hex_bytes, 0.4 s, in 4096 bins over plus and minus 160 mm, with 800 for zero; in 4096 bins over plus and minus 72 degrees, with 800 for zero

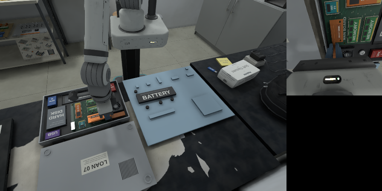R -132 501 316, -2 100 -1, -34 0 94, 8. Base. Camera 536, 3 76 65, 100 -3 0

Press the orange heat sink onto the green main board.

8007FD807800800800CA7800800800
